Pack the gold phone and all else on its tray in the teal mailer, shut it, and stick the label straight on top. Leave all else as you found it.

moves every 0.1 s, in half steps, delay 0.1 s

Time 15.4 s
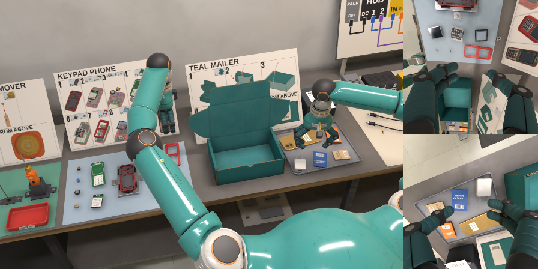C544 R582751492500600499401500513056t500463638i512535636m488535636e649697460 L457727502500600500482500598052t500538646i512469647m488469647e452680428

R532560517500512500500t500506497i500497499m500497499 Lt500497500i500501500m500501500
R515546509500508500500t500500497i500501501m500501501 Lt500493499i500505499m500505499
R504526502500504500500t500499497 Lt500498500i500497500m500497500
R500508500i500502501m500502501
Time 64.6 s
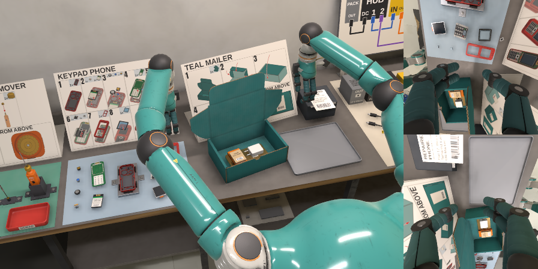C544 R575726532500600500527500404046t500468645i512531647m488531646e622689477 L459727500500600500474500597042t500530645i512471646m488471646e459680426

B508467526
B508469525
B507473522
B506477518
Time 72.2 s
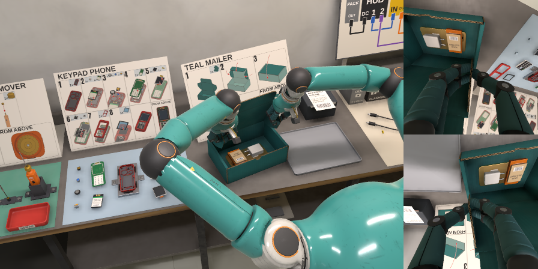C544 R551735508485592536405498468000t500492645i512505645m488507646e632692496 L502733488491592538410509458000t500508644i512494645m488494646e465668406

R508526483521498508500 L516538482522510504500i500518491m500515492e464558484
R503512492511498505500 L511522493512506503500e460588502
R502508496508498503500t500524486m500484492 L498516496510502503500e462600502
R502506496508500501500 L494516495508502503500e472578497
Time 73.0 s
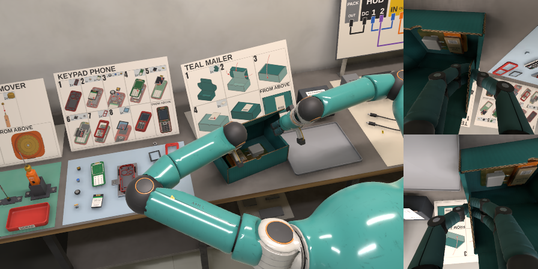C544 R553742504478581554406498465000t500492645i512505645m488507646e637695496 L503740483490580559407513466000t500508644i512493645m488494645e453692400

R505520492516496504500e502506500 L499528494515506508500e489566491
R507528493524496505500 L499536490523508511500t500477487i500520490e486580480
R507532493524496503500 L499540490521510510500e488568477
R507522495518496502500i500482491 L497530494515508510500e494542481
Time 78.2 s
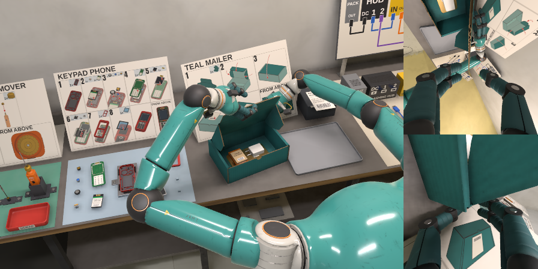C544 R534760532425558467447418477024t500479645i512520646m488520646e626723495 L521696490561555558464455581033t500525646i512476646m488476646e452702401

R500500500
hold
L500502500t500495500i500504500m500504500
L498510500504500502500m500505500
L498520500506502503500t500494500i500504500
L495528506t500494500i500504500m500505500
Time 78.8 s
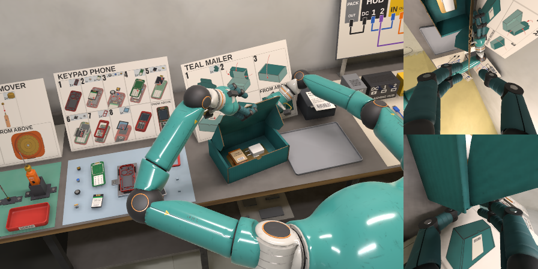C544 R534760532425558467447418477024t500479645i512520646m488520646e626723495 L521697490560555558464453581027t500522646i512478646m488478646e452702400

L493536511502500500500t500495500i500504500m500505500
L492540515t500494500i500504500m500505500
L494536517t500495500i500504500m500505500
L494528515t500495500i500504500m500505500
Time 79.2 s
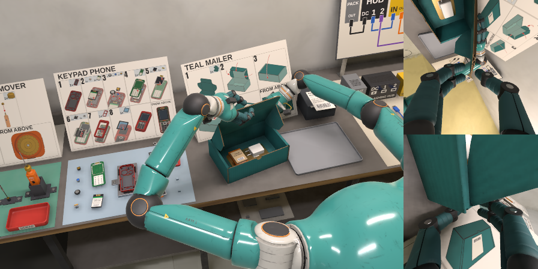C544 R534760532425558467447418477024t500479645i512520646m488520646e626723495 L520705492560554559464452580015t500515646i512483646m488484646e451706399

L495520511t500495500i500504500m500505500
L497512506t500495500i500504500m500505500
Lt500495500i500505500m500505500
Lt500500499i500505500m500505500
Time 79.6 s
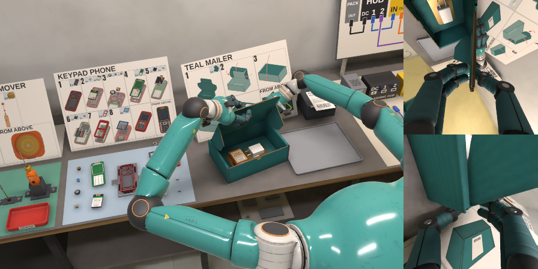C544 R534760532425558467447418477024t500479645i512520646m488520646e626723495 L519709494560554559464452580004t500510646i512487646m488489647e451709400

Li500505500m500501500
L500502498506500503500i500505500
L500504496513500505500i500502500m500501500
L503506492523500511500t500489496i500506497m500508497
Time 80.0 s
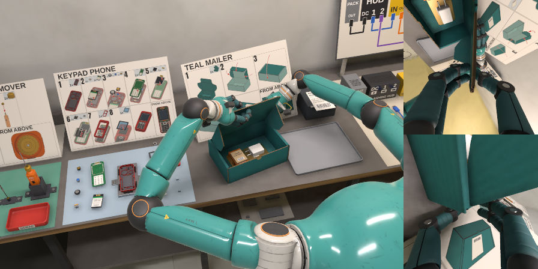C544 R534760532425558467447418477024t500479645i512520646m488520646e626723495 L519710494560553560465450579001t500510645i512492647m488492647e451709399

L505510489529500513500t500479490i500512493m500516493
L505512489533500514500t500474485i500518490m500519490
L503512488533500514500i500519490
L503514490533500514500
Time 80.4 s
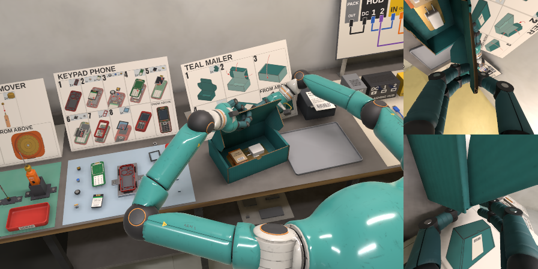C544 R534760532425558467447418477024t500479645i512520646m488520646e626723495 L520711492555545570470432567000t500508645i512492646m488495646e449710393

L503516492534500516500
L501518494534500516500
L500520496533500514500
L500518496533500514500
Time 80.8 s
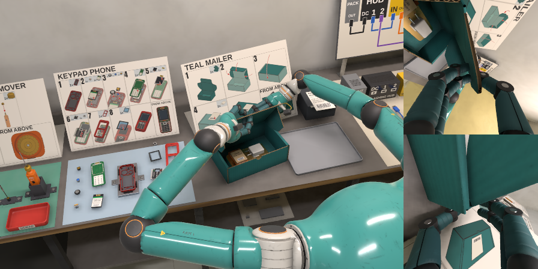C544 R534760532425558467447418477024t500479645i512520646m488520646e626723495 L521713490551532580479415548000t500508645i512492646m488496645e447713386

Ri500501501m500501501 L502518496535500514500e500536482
L502520500534500516500i500521489m500515492e504550486
L502520502532500516500
L502520504535500514500
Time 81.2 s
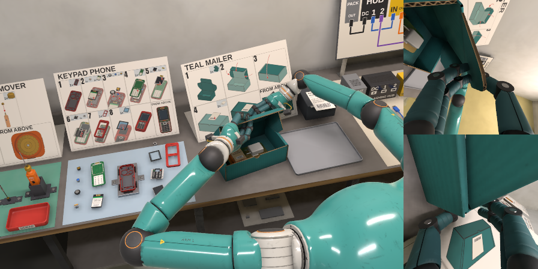C544 R534760533425558467447418477024t500479645i512520646m488521647e626723495 L521716489548517586489404525000t500509645i512491646m488497645e447720381

L502522504535500514500m500514493
L499522506534500516500e523590490
Ri500503501 L499522510534500516500e529590493
L497522512535498514500e533582494
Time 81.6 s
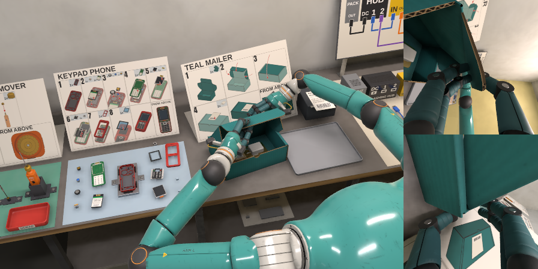C544 R534760533425558467447418477024t500479645i512519646m488521647e626723495 L521719488548500588500400500000t500509645i512491646m488497645e450736378

Ri500503501 L497522512535498514500e533572496
L496522514532498516500e530562497
Ri500504501 L496522514532498516500
L496520516533498514500
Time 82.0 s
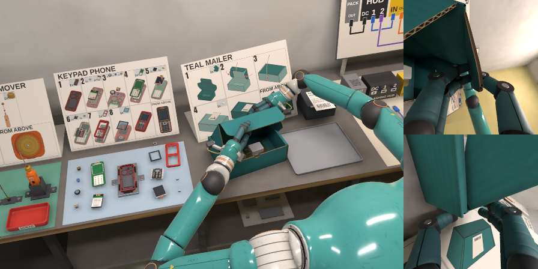C544 R534760533425558467447418477024t500479645i512520646m488521647e626723495 L521723489549483586511404475000t500509645i512492646m488496645e457751376

L496522516533498514500
L494520515533498514500e513518513
Ri500504501 L494520517533500514500e508508517
L494516515527498513500e506502519
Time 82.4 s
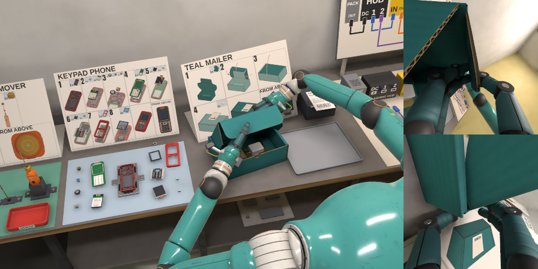C544 R534760533425558467447418477025t500479645i512520646m488521647e626723495 L520726491551468580520415452000t500508645i512493645m488496645e460757377

L495514511519498508500e502498516
L497510510510498505500e501498512
L497506508
hold
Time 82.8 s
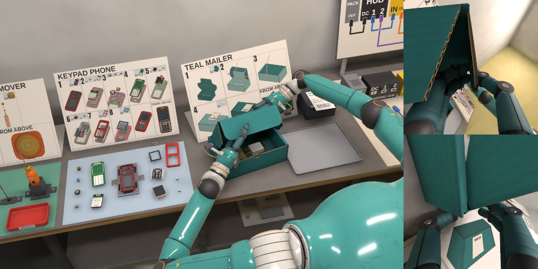C544 R534760533425558467447418477025t500479645i512521647m488521647e626723495 L520728492554459574526425439000t500508645i512493645m488496645e460756380

hold
L498502504496500500500t500487494i500510496m500508497
L500502500492502499500t500501500i500501500m500501500
L503504492486504498500t500502500i500499500m500499500e481472494
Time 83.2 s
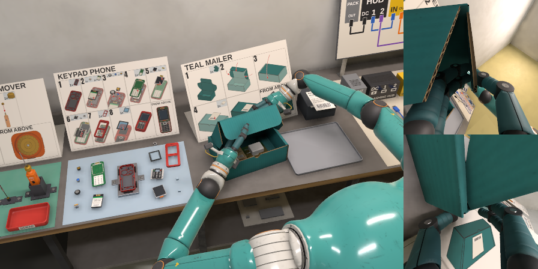C544 R534760533425558467447418477025t500479645i512521647m488521647e626723495 L519727492554460574526424440000t500509645i512492646m488495646e460756380

L506506485480506496500t500502500i500497500m500497500e475462487
L511506473472506495500t500502500i500496500m500496500e476462477
L516504464469508493500t500506499i500491500m500489500
L519500458467508490500t500516499i500484501m500481501
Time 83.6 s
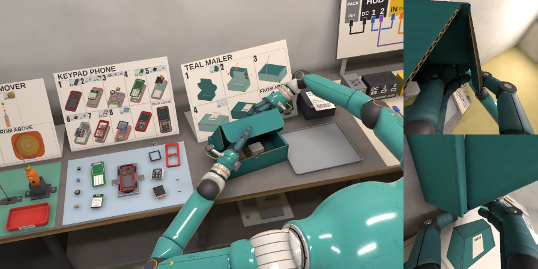C544 R534760533425558467447418477025t500479645i512521647m488521647e626723495 L521728488557471577521414453006t500514646i512489646m488492646e455749377

L517492458465508488500t500526498i500477501m500475501
Ri500501500 L514482465465508488500t500534497i500473501m500472501
L511472477465506488500t500526498i500478500m500478500
L507468487465502486500t500509500
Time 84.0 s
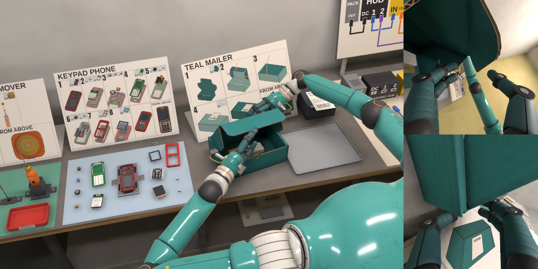C544 R534760532425558467447418477026t500479645i512522647m488521647e626723495 L525726480559486580511404476064t500545644i512464647m488465647e452742370

L505466492467500486500t500498501m500493499
Ri500499500 L500460498467500486500t500495502e492478515
L497452506465498486500e489466527
L497448510465496486500e490460535
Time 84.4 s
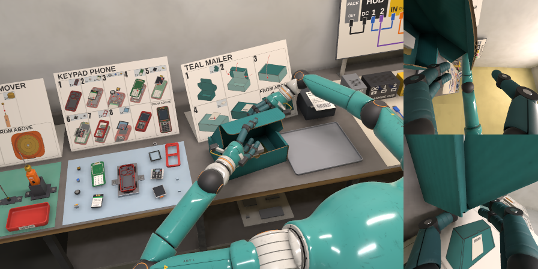C544 R534760532425558467447418477026t500479645i512522647m488521647e626723495 L525718479559501581500400501076t500547645i512455647m488455646e451739371

L496448514465494486500e491454541
L498450518465494486500
Ri500499500 L500458518465494486500
L502468518465492490500
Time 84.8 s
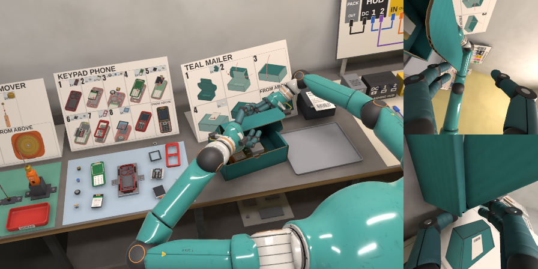C544 R534760532425558467447418477025t500479645i512521647m488521647e626723495 L525708482556516581488404527075t500547646i512454647m488454646e449729380

L504476519467490492500
L506484519466490494500
L506488521464488494500
L508490521464488494500
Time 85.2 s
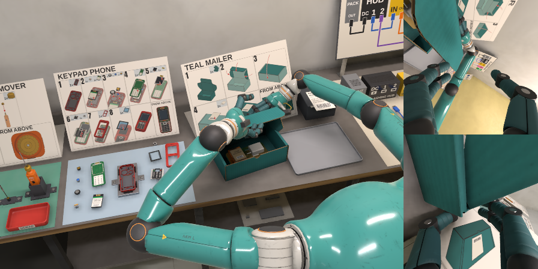C544 R534760532425558467447418477025t500479645i512521647m488521647e626723495 L526703486552533578479416550075t500547646i512454647m488454646e450721392

Ri500499499 L508492521464488496500
L508496523466488498500
L508496523466488500500
L508498523465490504500
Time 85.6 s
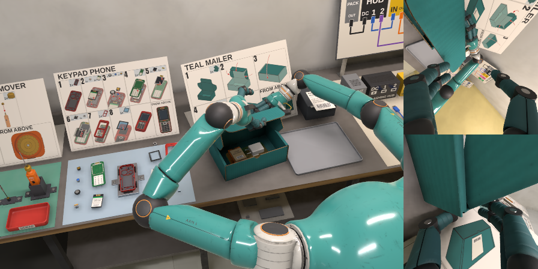C544 R534760532425558467447418477025t500479645i512520646m488521647e626723495 L527702491547552571471432568075t500547646i512454647m488454646e453713404

L508500521465490508500
L508500521463490510500
L508500523465492510500
Ri500500501 L509502525465492510500
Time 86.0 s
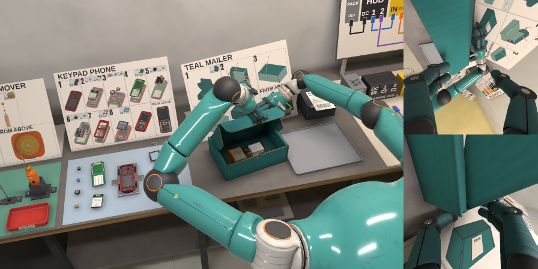C544 R534760532425558467447418477025t500479645i512520646m488521647e626723495 L529703495539572557469452582075t500547646i512454647m488454646e461704417

L509506525465492510500e547448547
L507506525465492510500
L505504525465490508500
L509504525465492508500
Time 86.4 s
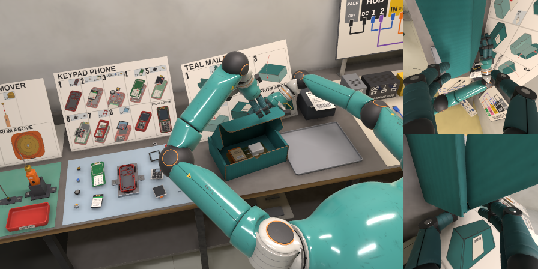C544 R534760532425558467447418477025t500479645i512520647m488521647e626723495 L531704500531588537467473590075t500547646i512454647m488454646e471694428

L508506523465492510500
L508508523467492510500e568464540
Re496496500 L506506521469492509500e569458530
L504504517475494507500e560464523
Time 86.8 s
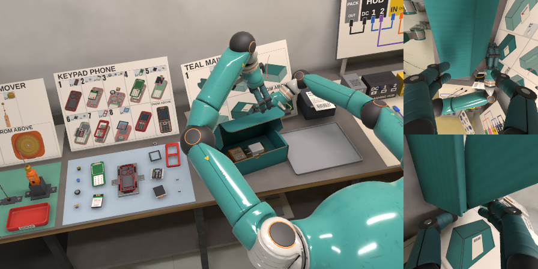C544 R534760532425558467448418476025t500479645i512520647m488521647e626723495 L532706505523596514463496593075t500547646i512454647m488454646e485686438

L503506512481494506500e548480517
Le527488511
hold
hold
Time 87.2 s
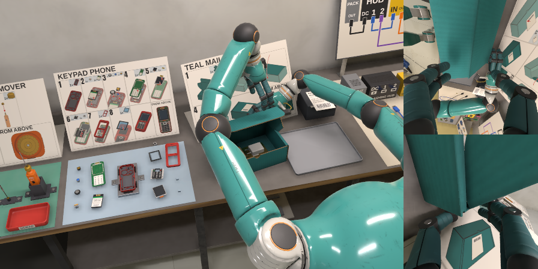C544 R534760532425558467447418477025t500479645i512520647m488521647e626723495 L533707506520598503460505591075t500547646i512454647m488454646e496681441

hold
Ri500501499 L505508494500504500500
L509520489500506500500e485506494
L509534487500506500500e477504489
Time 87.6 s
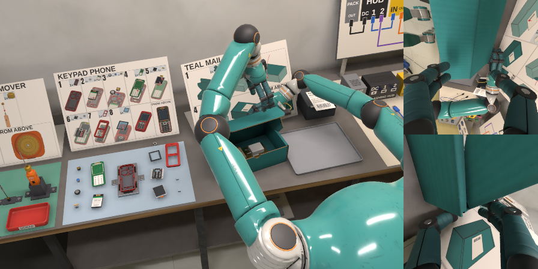C544 R534760532425558467447418477025t500479645i512520647m488521647e626723495 L534708505520598503462505592075t500547646i512454647m488454646e495681441

L508542485500506500500
Ri500500501 L506544485
L506544485
L506546485
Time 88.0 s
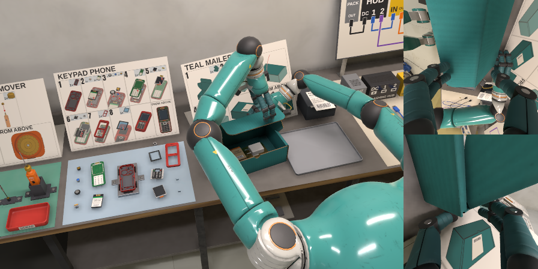C544 R534760532425558467447418477025t500479645i512521647m488521647e626723495 L535717502520598503464505593075t500547646i512455647m488454646e490684439

L504548486
L503550492
L500550498i500501500
Ri500500499 L498548504
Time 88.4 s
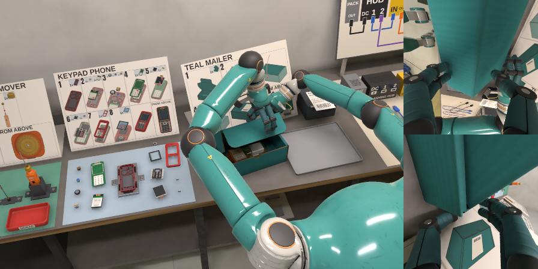C544 R534760532425558467447418477025t500479645i512521647m488521647e626723495 L536727500520598503464505593076t500547646i512453647m488454646e485690438

L497546508i500503500
L495542513502502504500
L494538517503502508500i500505500
L494534517503500506500
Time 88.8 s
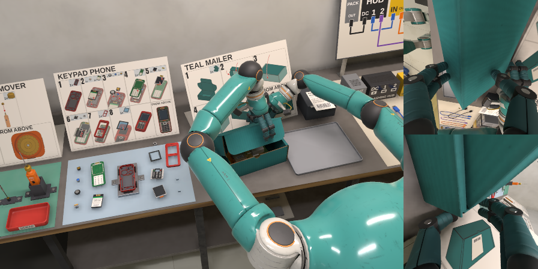C544 R534760532425558467447418477025t500479645i512520646m488521647e626723495 L535736502518598503465504594077t500547646i512452646m488454646e484694439

L494530515504500504500t500496500m500504501
L497526510507500511500t500494500m500507501
Ri500500501 L500526504508500517500t500495500
L502524500508498519500i500505500
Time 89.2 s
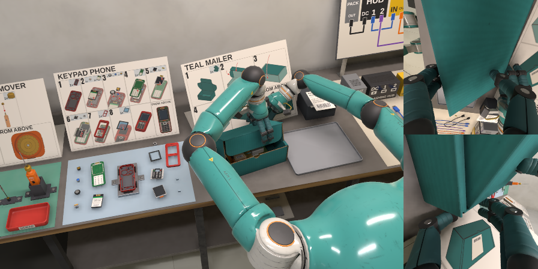C544 R534760532425558467447418477025t500479645i512520646m488521647e626723495 L535742504512599506465498594073t500543645i512453646m488453647e486696440

L502524496506498519500t500499500i500504500m500505500
L503524492506498517500
L503522490504498515500
L504520486497500508500t500501501i500502500m500504500
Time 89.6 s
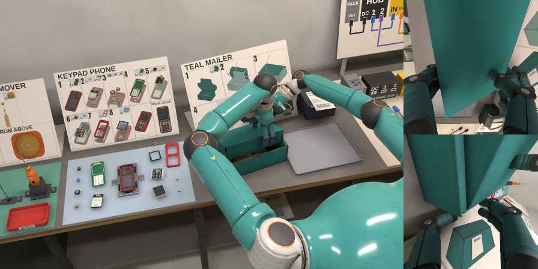C544 R534760532425558467447418477025t500479645i512520647m488521647e626723495 L535745503498599513465487593072t500543645i512454646m488454647e486695440

L504518482488500501500t500501501i500501500m500503500
L504516480482498496500i500499500m500502500
L506514479479498494500i500501500m500503500
L506516481477500493500t500491500i500504500m500506500
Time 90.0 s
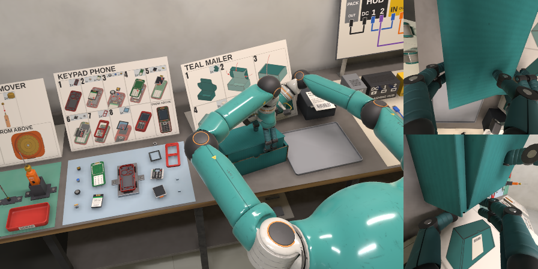C544 R534760532425557467447418477025t500479645i512520647m488521647e626723495 L537747500498600507465492593081t500551645i512452646m488453647e487695441

Ri500500499 L506514483479500494500t500487500i500506500m500508500
L503512488483500494500t500487500i500506500m500507500
L503512494487500494500t500501500i500499500m500497500
L502510498t500505500i500497500
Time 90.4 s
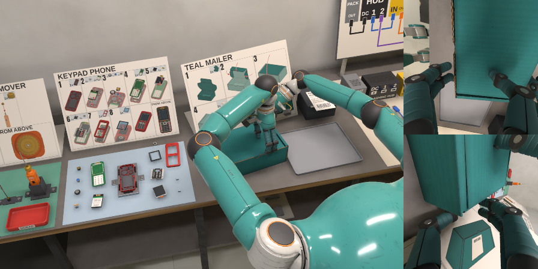C544 R534760532425558467447418477025t500479645i512520646m488521647e626723495 L537749497502600495465505594065t500542645i512458646m488460647e489698442

L502512498494500497500t500506500
Lt500506501
Ri500501501 Lt500506501
Lt500507501
hold
R500498502 L500510500t500508501m500499500
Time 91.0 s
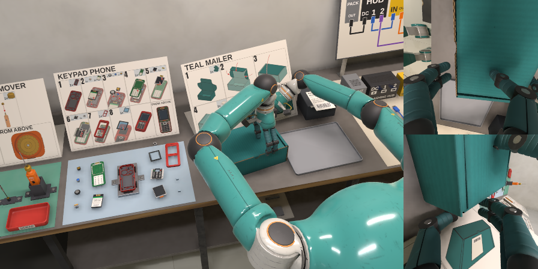C544 R534760532425558467447418477025t500479645i512520647m488521647e626723495 L538749496502600494465506593072t500544645i512455646m488455647e489698442

R500486502502500502500e497506494 L500498500e506494501
R500464504e486502484 L500478502496500500500t500508501e510476497
R500446504e476484479 L502454502498500500500t500504500e515456494
R500440500502502500500e472470479 L502438498500500500500t500497500e515448492
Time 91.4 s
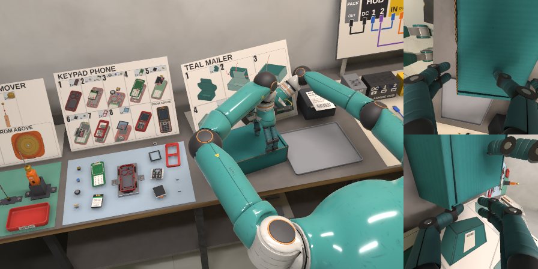C544 R534754533425557467448418476025t500479645i512521647m488521647e625723494 L538745497502600493465507593079t500551646i512455646m488455647e490695442

R500444500e471456475 L500444498e515448488
R500450502502500500500e463442474 L500452500502500500500t500496500e516446486
R495452508504500500500e451426470 L500462500e518452486
R494440501508498501500e451420469 L500466500e522456486
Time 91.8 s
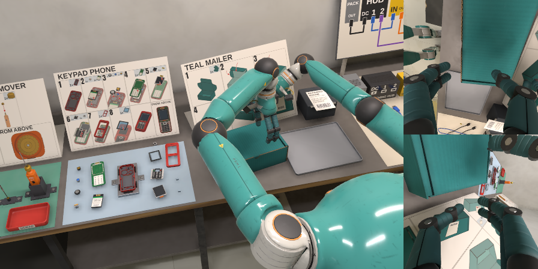C544 R534742533424557468449418475025t500479645i512521647m488521647e618714489 L538733496502600494465506593076t500548646i512455646m488455647e493684439

R501434492506500501500e469420468 L500476500498500500500e526462485
R505450492e460384465 L500494500496500498500e528476487
Re464408478 L500510500
L498514500498500500500
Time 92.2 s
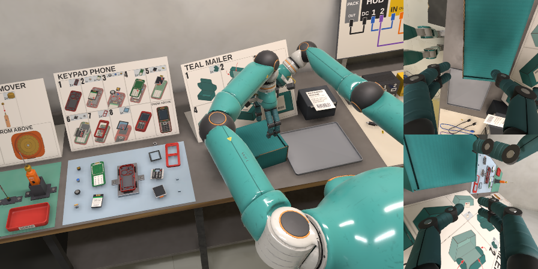C544 R534728532423557470450418472025t500479645i512521647m488521647e609693482 L538729496503600493465508593075t500547646i512455646m488455647e498675436

hold
R499488506
hold
R504498500e514520504 L500500498500502500500t500494500i500508500m500507500
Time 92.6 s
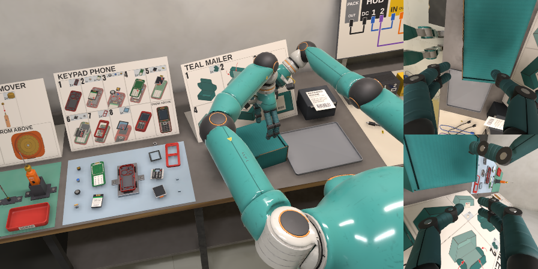C544 R534730532424557470449418472025t500479645i512521647m488521647e607689481 L538730496503600492465508593075t500547646i512455646m488455647e499676436

R511498505500504502500e543562509 L496500502500506500500t500489500i500512500m500512500
R522498498e567590511 L494500503500508500500i500512500m500512500
R527498493500504502500e564578505 L494500501500508500500t500489500i500512500m500512500
R525500491500504502500e548554501 L494500499500508500500t500488500i500510500m500511500
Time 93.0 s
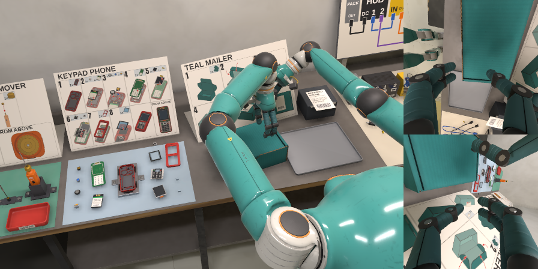C544 R537730532423557472449418473025t500479645i512521647m488521647e615700483 L537731497502600492469509595054t500537646i512466647m488466647e499676436

R535492492500508504500e557552496 L490498501502512500500t500493498i500505499m500505499
R558498488499512506500 L481502504502520498500t500497500i500502500m500503500
R578502484499516508500 L477504506502526498500t500493498i500504499m500505499
R591504478499518508500 L473502505502532500500t500498500i500501500m500502500
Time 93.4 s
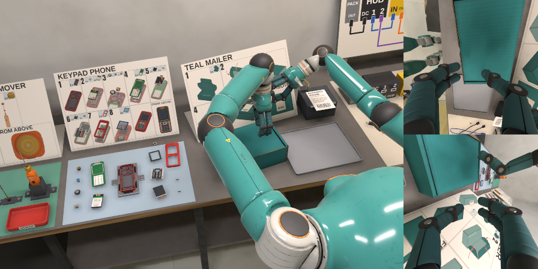C544 R547730530420555478449417477025t500479645i512521647m488521647e629714482 L534731497502600493480508598038t500528645i512473646m488473647e497676436

R602506471497520508500 L469502505502538500500t500492498i500506499m500506499
R602510469497520508500 L469504507502538500500t500501501i500500501m500500501
R596510470499520508500 L469504507502538500500m500499500
R577510474499516506500 L467504506502538500500
